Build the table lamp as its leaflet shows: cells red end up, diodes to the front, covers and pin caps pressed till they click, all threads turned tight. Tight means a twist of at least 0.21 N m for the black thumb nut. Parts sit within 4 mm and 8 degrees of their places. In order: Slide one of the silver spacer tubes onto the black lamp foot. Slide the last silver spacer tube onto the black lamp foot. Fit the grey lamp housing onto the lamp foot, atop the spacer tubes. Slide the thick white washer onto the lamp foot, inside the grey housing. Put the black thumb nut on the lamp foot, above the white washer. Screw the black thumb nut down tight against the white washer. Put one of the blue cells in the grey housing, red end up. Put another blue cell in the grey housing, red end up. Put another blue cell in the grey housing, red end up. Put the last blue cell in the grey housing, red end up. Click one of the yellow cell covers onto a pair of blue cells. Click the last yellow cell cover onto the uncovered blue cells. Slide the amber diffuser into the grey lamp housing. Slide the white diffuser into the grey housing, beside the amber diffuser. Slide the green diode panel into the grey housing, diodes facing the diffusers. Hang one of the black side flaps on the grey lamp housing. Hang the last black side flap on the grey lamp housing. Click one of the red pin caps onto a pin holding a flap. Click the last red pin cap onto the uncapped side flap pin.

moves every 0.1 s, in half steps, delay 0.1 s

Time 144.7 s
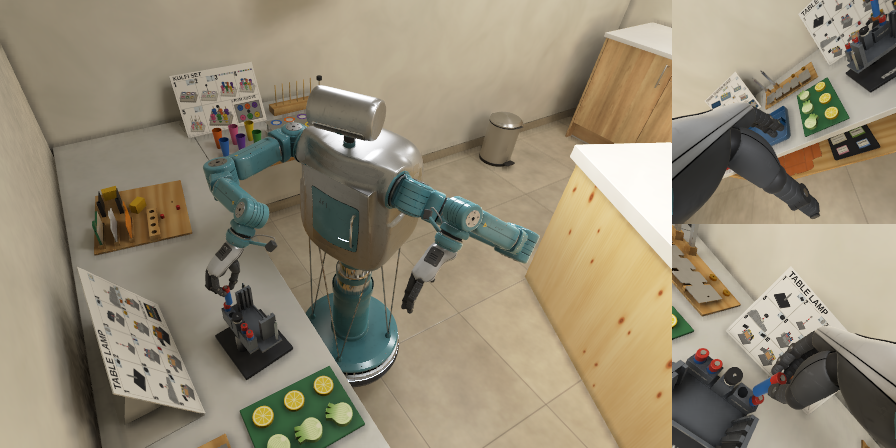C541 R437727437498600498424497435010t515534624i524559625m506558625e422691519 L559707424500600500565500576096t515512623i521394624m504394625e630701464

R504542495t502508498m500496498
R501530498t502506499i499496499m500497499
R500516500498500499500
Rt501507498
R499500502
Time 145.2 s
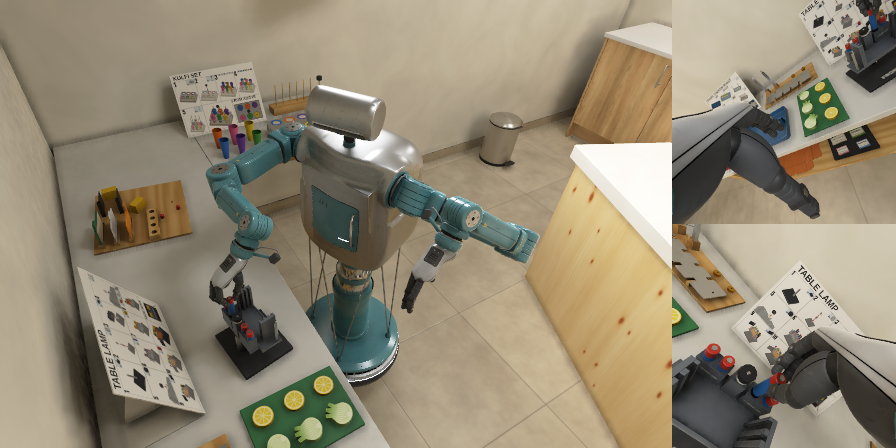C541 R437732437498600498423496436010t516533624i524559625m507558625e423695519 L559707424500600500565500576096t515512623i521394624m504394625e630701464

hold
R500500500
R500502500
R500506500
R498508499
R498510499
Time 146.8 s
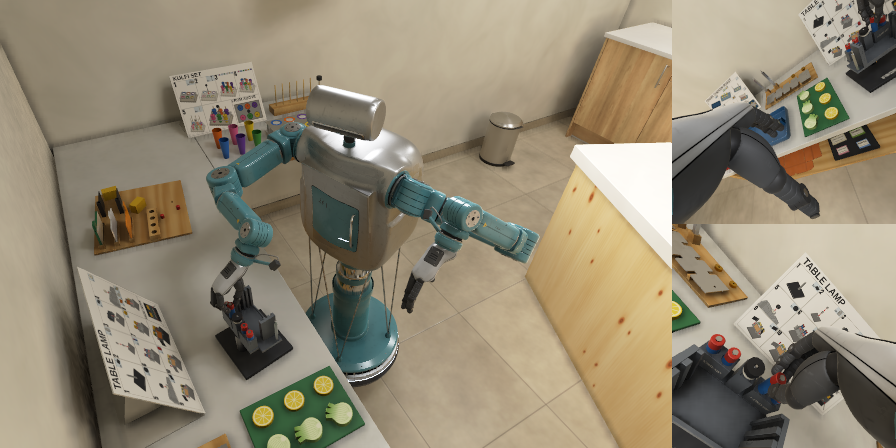C541 R437739437498600497423496436010t515533624i524559625m507558625e423699519 L559707424500600500565500576096t515512623i521394624m504394625e630701464

R500512500
R500510500
R500510500
R500512500
R500512500
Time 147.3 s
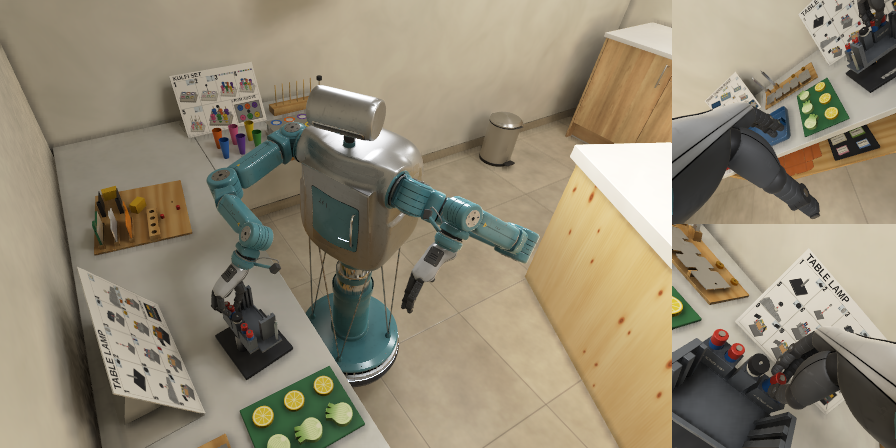C541 R437742437497600498423497436010t515533624i524559625m507558625e423700519 L559707424500600500565500576096t515512623i521394624m504394625e630701464

R500510500
R500506500
hold
hold
Rt501505499i499497499m500498499
R500498500t500502500i500499500m500499500
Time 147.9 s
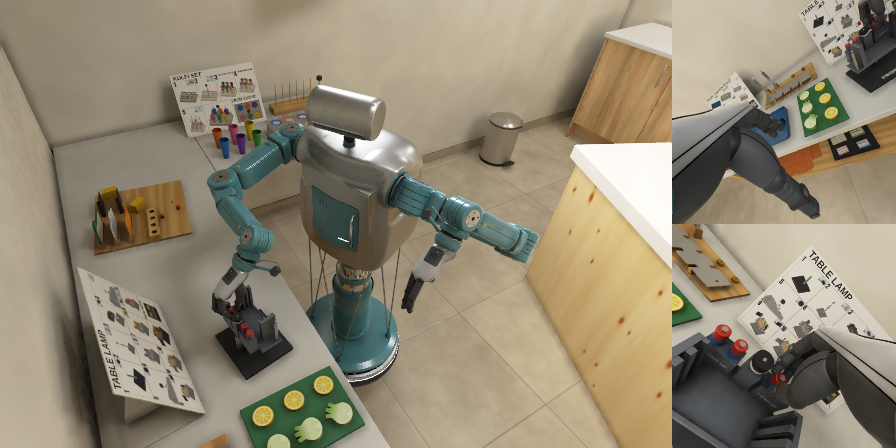C541 R437744437498600498423496436010t515533624i524559625m507558625e423701519 L559707424500600500565500576096t515512623i521394624m504394625e630701464

R500496500t500499500i500501500m500501500
R500494500t500499500i500502500
R500484500t500498500i500502500m500502500
R499470502t500498500i500503500m500503500e496478500
R495452506t500495500i500506500m500507500
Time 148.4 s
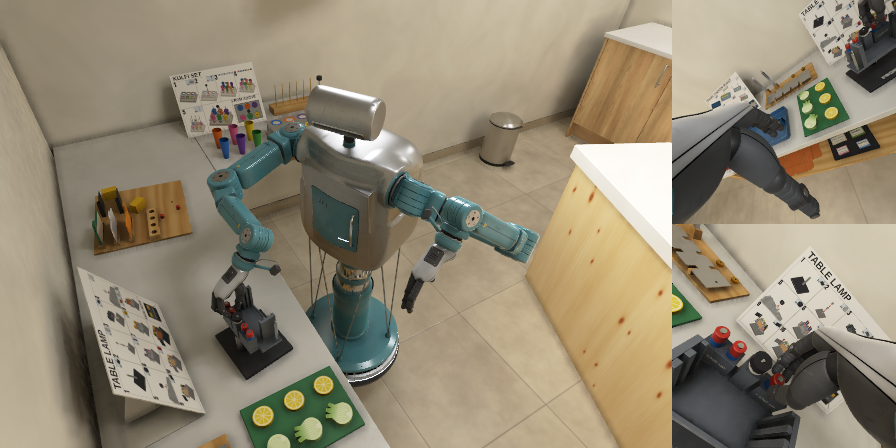C541 R437741437498600497423496436016t515530625i524562626m507561625e422699519 L559707424500600500565500576096t515512623i521394624m504394625e630701464

R486440516500504500500t500490500i500511500m500512500
R466444542500508500500t500485500i500515500m500516500
R446460568501512498500t500484500i500516500m500516500
R427480585501516498500t500489500e436494570
R418496595503518499500e434500582
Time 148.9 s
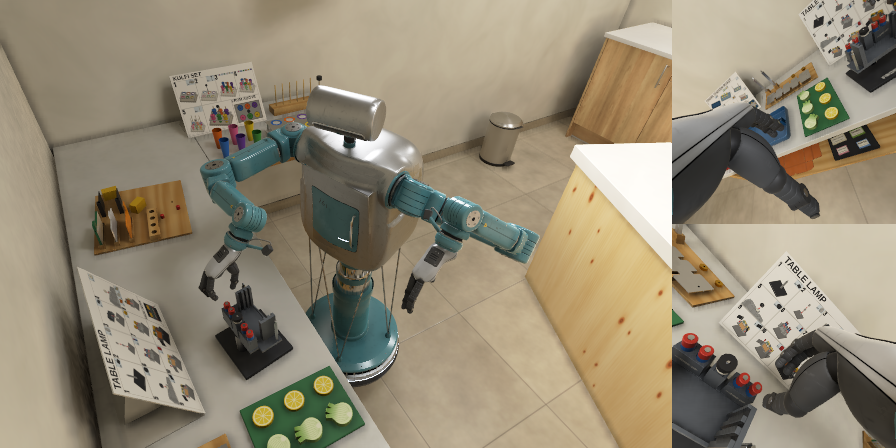C541 R428729448498600497419497441049t515515625i524579626m507579625e412694529 L559707424500600500565500576096t515512623i521394624m504394625e630701464

R416508600502520501500e440506589
R417516603503520499500e448512597
R415518602503520499500e455512600
R416518600503518499500e462510604
R416520600503518499500e469506604
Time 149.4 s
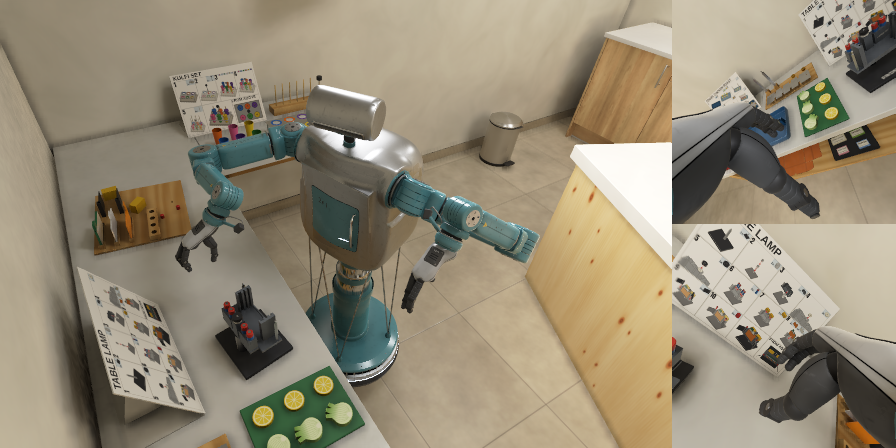C541 R404732477498600498410497457056t515511625i524582626m507582625e399697556 L559707424500600500565500576096t515512623i521394624m504394625e630701464

R416518600501520498500
R416518600500520500500
R416516600502518501500
R417518601503518499500
R418518599501520498500
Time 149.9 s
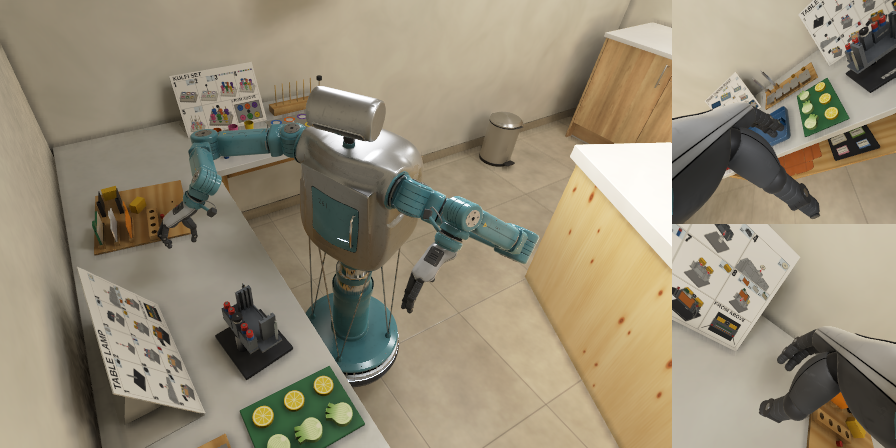C541 R384736501498600499404498472056t515511625i524582626m507582625e396698584 L559706424500600500565500576096t515512623i521394624m504394625e630701464

R416518598500520500500e514488590
R416516600500518500500
R416516600500518500500
R416518600502520501500
R416518600502520501500
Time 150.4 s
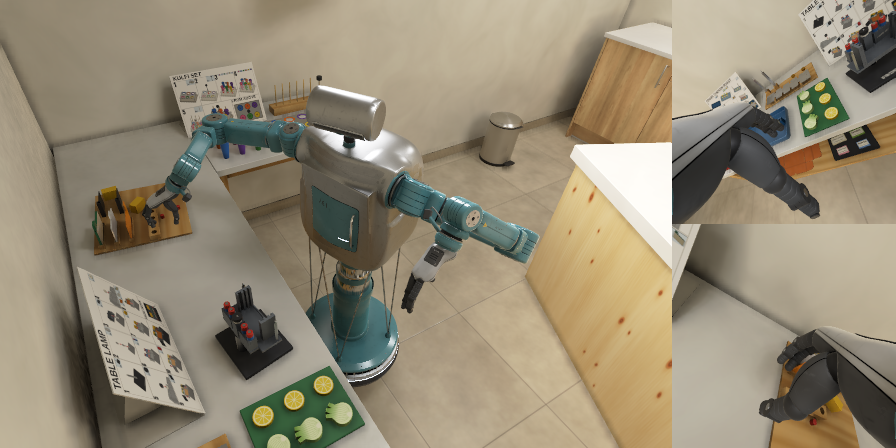C541 R362741528499600499401499489056t515511625i524582626m507582625e402695605 L559707425500600500565500576096t515512623i521394624m504394625e630701464

R417518601500518500500
R417516601500518500500
R416516600500520500500
R416518598500520500500
R416518598500518500500
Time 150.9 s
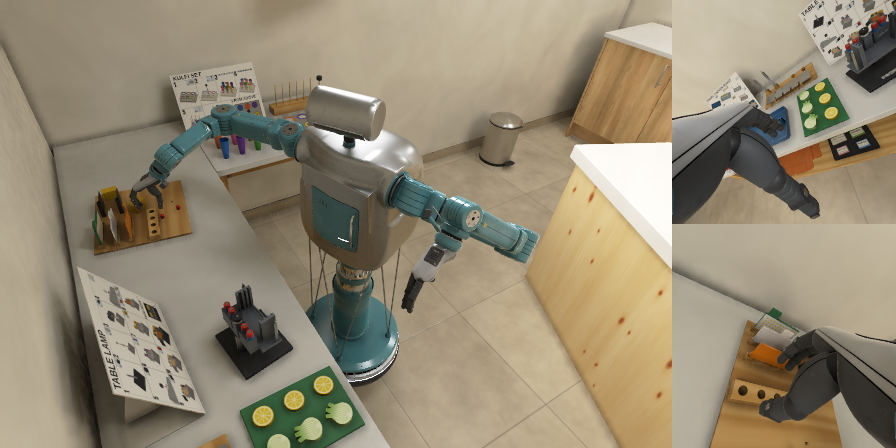C541 R340746555500600500400500507056t515511625i524582626m507582625e406694615 L559707424500600500565500576096t515512623i521394624m504394625e630701464

R418520599500518500500
R420524596500518500500
R428532586502516501500
R438540575501514503500
R453544556501512503500
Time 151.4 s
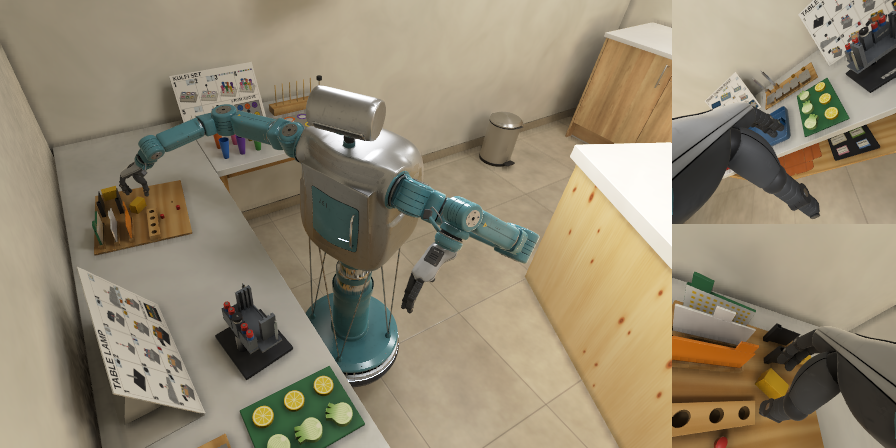C541 R319753581501600500403501522056t515511625i524583626m507582625e405696613 L559707424500600500565500576096t515512623i521394624m504394625e630701464

R468546536
R484540517500504500500e491508481
R492530507
R497514501
R500508500
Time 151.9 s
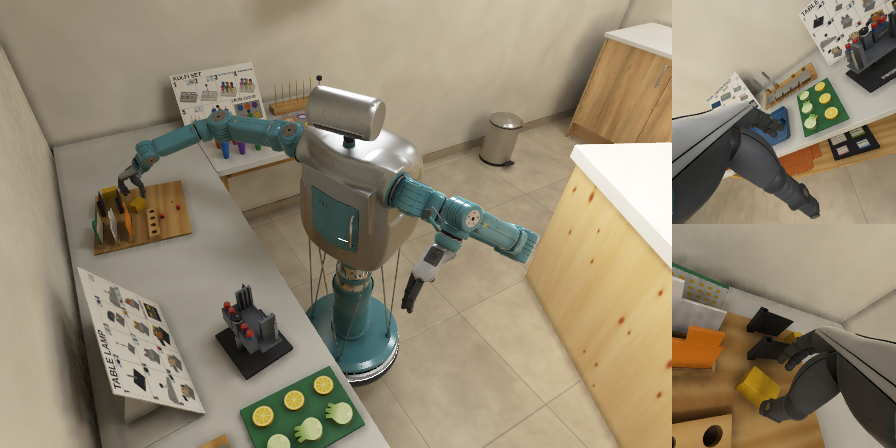C541 R313762588500600500404501527056t515511625i524583626m507582625e403698609 L559707424500600500565500576096t515512623i521394624m504394625e630701464

hold
hold
hold
R501510498t500506500i500495500m500495500
R499520497
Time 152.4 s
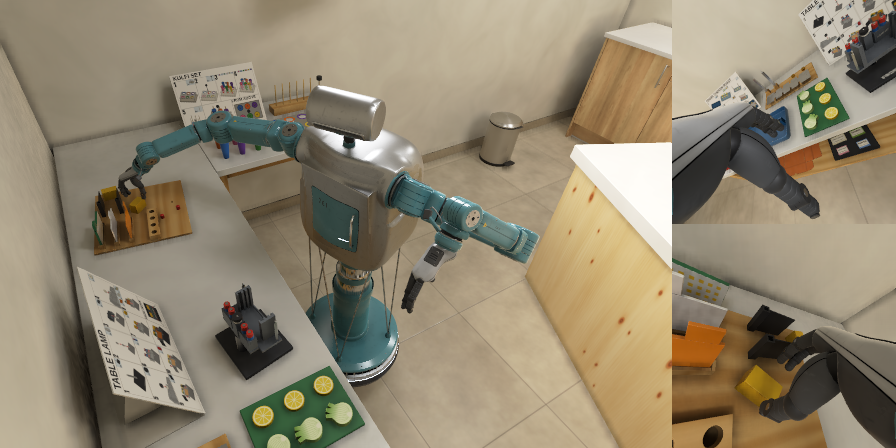C541 R313763588500600500404500527054t515512625i524582626m507581625e403699608 L559707424500600500565500576096t515512623i521394624m504394625e630701464

R499526497502500501500t500506500i500495500m500495500
R501526498t500505500i500495500m500495500
R500524500t500504500i500494500m500495500
R500524500t500504500i500494500m500495500
R500518500t500504500i500494500m500495500
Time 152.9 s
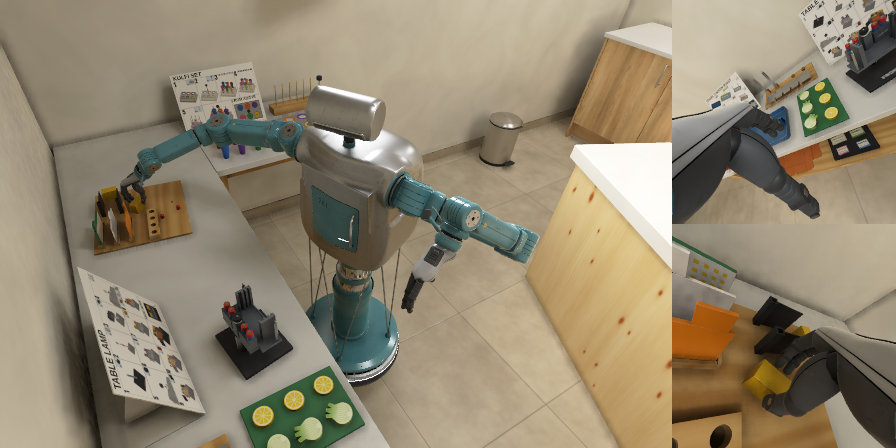C541 R313770588500600501404500527038t515520625i524573626m507573625e402701606 L559707424500600500565500576096t515512623i521394624m504394625e630701464

R500510500t500505500i500494500m500495500
R500504500t500505500i500494500m500495500
Rt500505500i500494500m500495500
Rt500501500i499499500m500495500
Rt500506499i499497499m500498499
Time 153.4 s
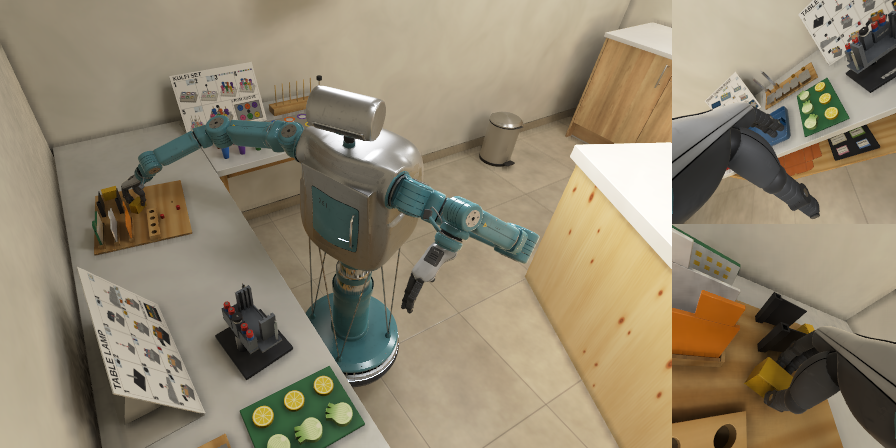C541 R313771587500600501404500527028t515523625i524566626m507567626e402702606 L559707424500600500565500576096t515512623i521394624m504394625e630701464

Rt501515496i499493498m499495498
Rt502524493i499489497m499492496
Rt503525492i498488496m499490496
R500492500t503525492i498486496m500488496
R500478500
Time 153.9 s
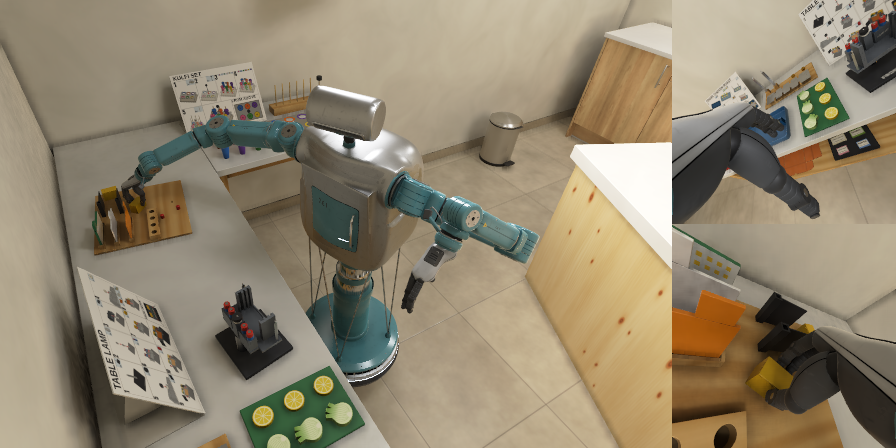C541 R313771587500600501404500527025t515526624i524566626m506567625e402701606 L559707424500600500565500576096t515512623i521394624m504394625e630701464

R504456495498500499500
R514436484498498499500
R529426465500494500500
R549424441500490500500
R566430422500486500500
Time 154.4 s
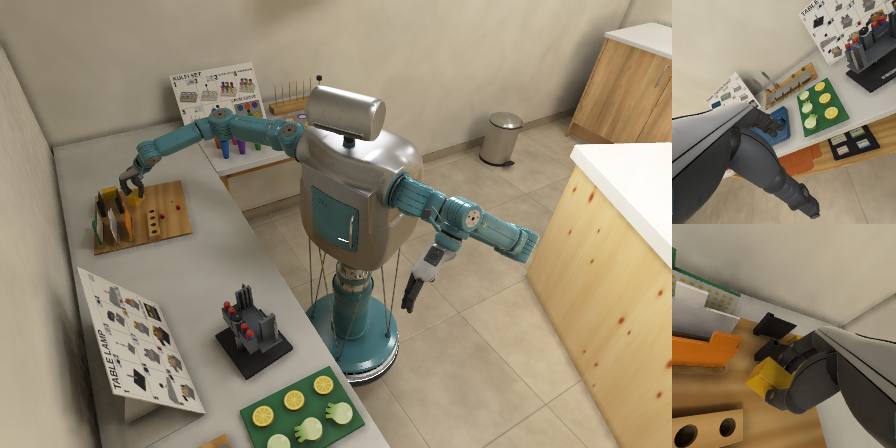C541 R319755580500600500403500523025t515526624i524566626m507566625e405695613 L559707424500600500565500576096t515512623i521394624m504394625e630701464

R576440409501484498500
R582454401501482498500
R583466397499482497500
R586472396499482497500
R587476394501482498500
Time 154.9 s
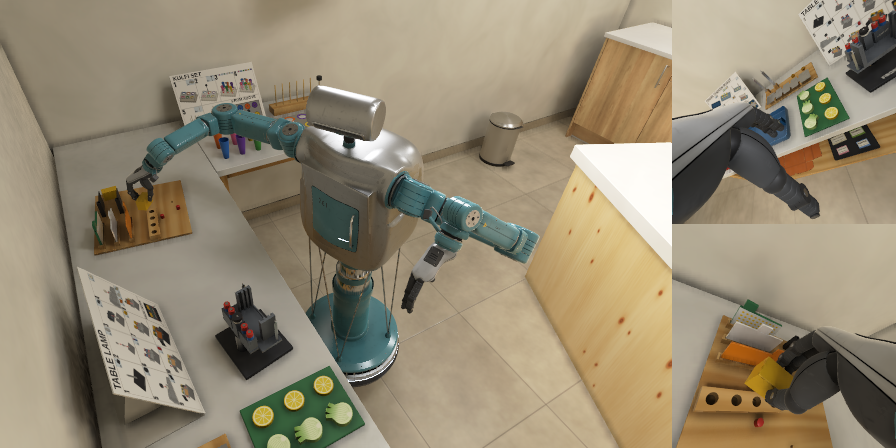C541 R340743555500600500400500508025t515526624i524566626m507566625e406693614 L559707424500600500565500576096t515512623i521394624m504394625e630701464

R588480393500482500500e480500462
R588482393499482497500e477502453
R587480394499482497500
R586482396501482498500
R586480396500484500500
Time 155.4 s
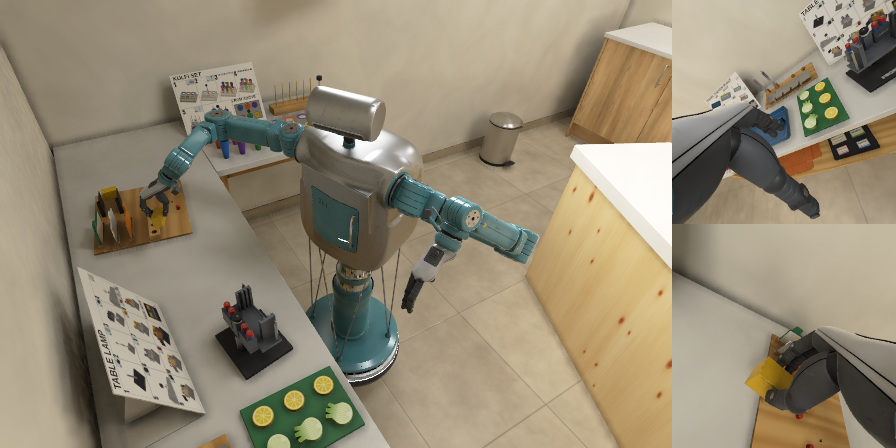C541 R363737526500600500400500492025t515526624i524566626m507566625e400695601 L559707424500600500565500576096t515512623i521394624m504394625e630701464

R586480396500484500500
R586482396501482498500
R586480396501482498500e489498403
R587480394498482499500e496494397
R586480396498482499500e504494392
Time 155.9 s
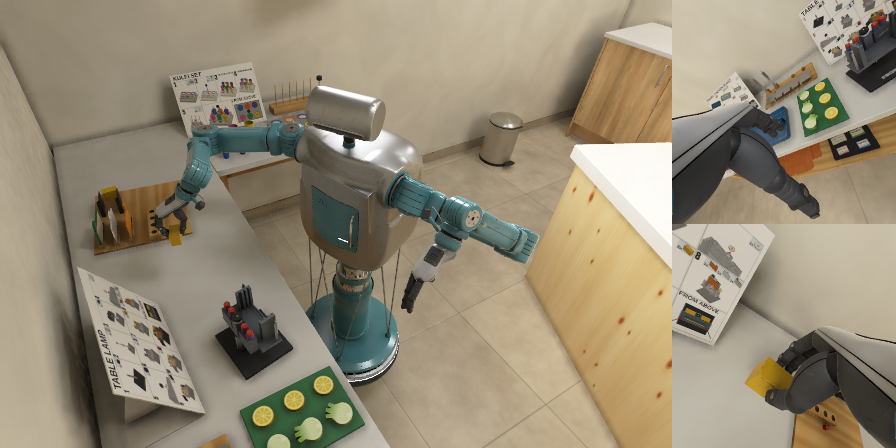C541 R386732498500600500403500476025t515526624i524566626m507566625e396696576 L559706424500600500565500576096t515512623i521394624m504394625e630701464

R586482396501482498500e512494389
R586480396500482500500e521492389
R586482396500482500500e529490390
R586480396498482499500e539486395
R586480396498482499500
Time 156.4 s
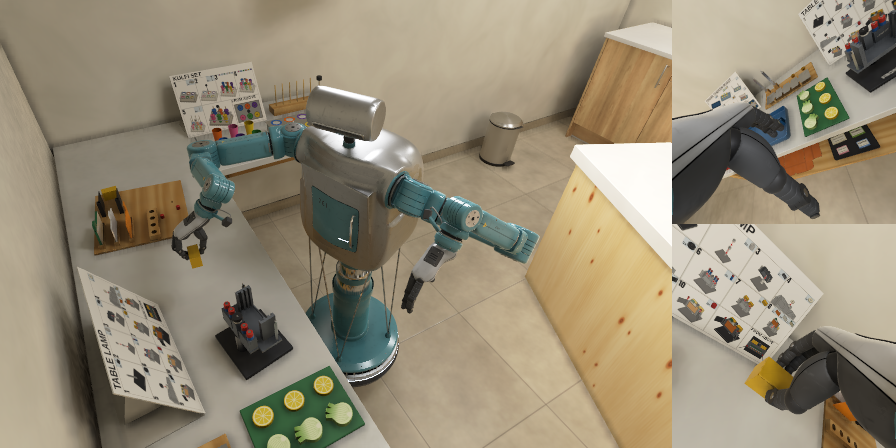C541 R408727470500600500408500461025t515526624i524566626m507566625e402693546 L559707424500600500565500576096t515512623i521394624m504394625e630701464

R585480398498482499500
R585482398500482500500
R586480396499482502500
R586482396497482501500e582474416
R588486397498482499500e589472424
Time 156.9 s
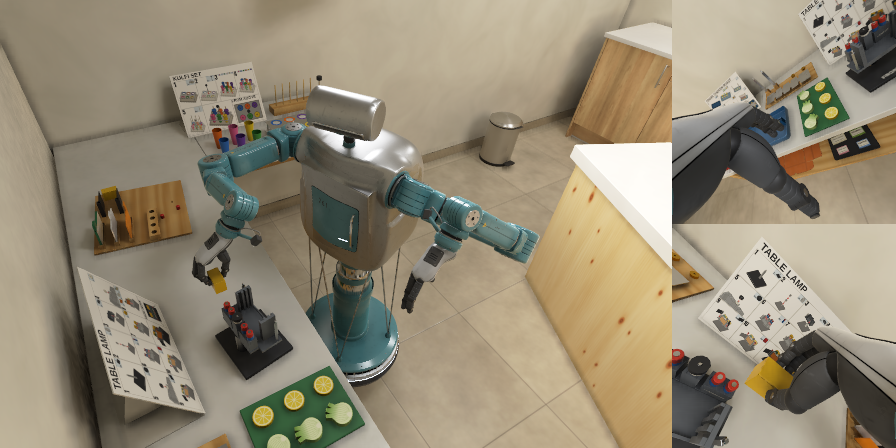C541 R431722443500600501416501446025t515526624i524566626m507566625e421689520 L559707424500600500564500576096t515512623i521394624m504394625e630701464

R583496403498482499500e595466431
R573512410497484501500e592468447
R555526431497488501500e576488462
R535544456e554516474
R515550476498496499500e523526488
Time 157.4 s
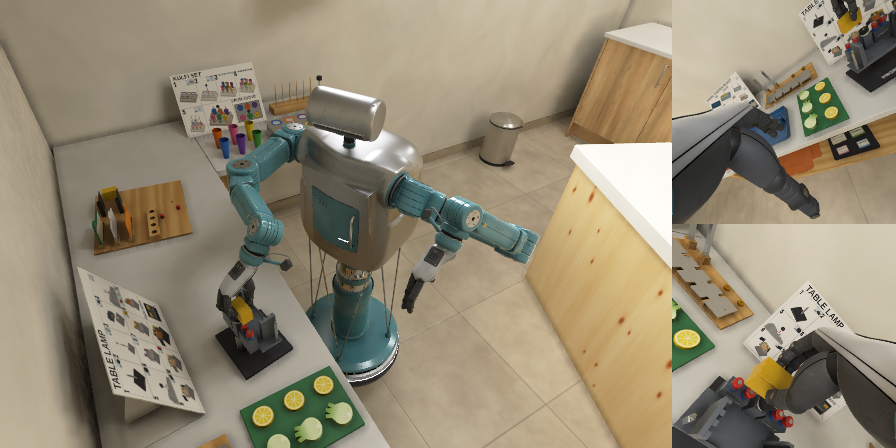C541 R449728422500600501423501436025t515526624i524566626m507566625e443685507 L559706424500600500565500576096t515512623i521394624m504394625e630701464

R504540491
R500526500
R497510501497500501500
hold
R500500500
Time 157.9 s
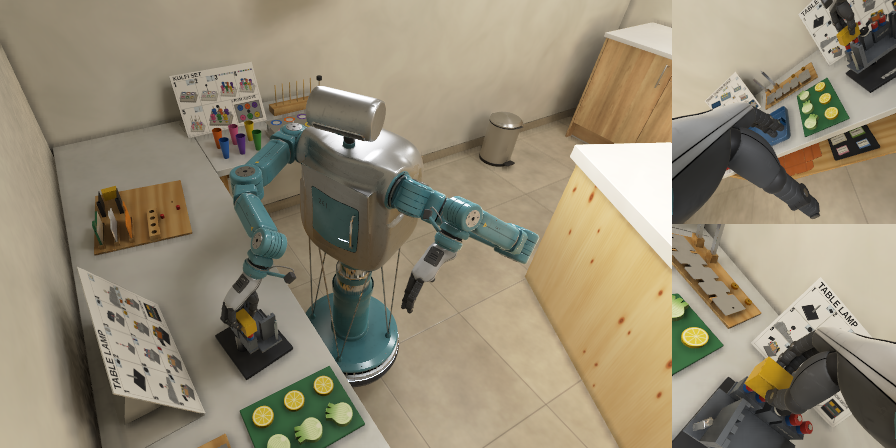C541 R449733421500600500423500436025t515526624i524566626m507566625e442688507 L559706424500600500565500576096t515512623i521394624m504394625e630701464

Rt504524493i498487496m499488495
R500502500
R501506498502504501500
R501512498501506503500
R503522499501506503500
R500528500
